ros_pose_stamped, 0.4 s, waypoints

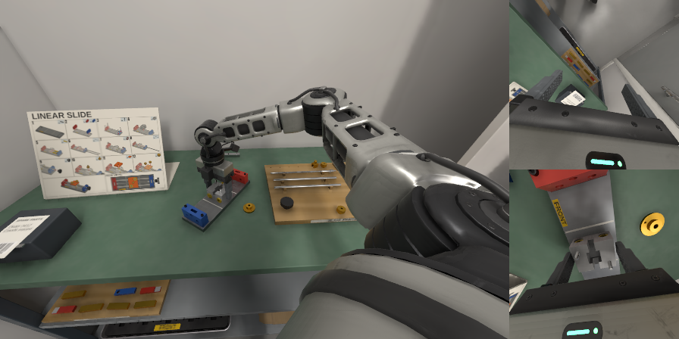R 501 -262 43, 0 0 -100, -96 -28 0, 76. L 420 262 301, 0 0 -100, 0 100 0, 110. Base. Head -43 36. Camera 104 -60 442, 59 -55 -59, -68 -73 0
right_pose: {position: {x: 0.5014, y: -0.2618, z: 0.0428}, orientation: {x: 0.801, y: -0.598, z: -0.001, w: 0.002}}
right_gripper: {position: 0.0757}
left_pose: {position: {x: 0.4201, y: 0.2616, z: 0.3011}, orientation: {x: -0.001, y: 1.000, z: 0.000, w: 0.000}}
left_gripper: {position: 0.1100}
base: {forward: 0.0000, left: 0.0000, turn_left: 0.000}
head: {pan: -0.749, tilt: 0.628}

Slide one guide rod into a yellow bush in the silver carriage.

right_pose: {position: {x: 0.4969, y: -0.2673, z: 0.0918}, orientation: {x: 0.822, y: -0.570, z: 0.000, w: 0.001}}
base: {forward: -0.0001, left: 0.0000, turn_left: 0.000}
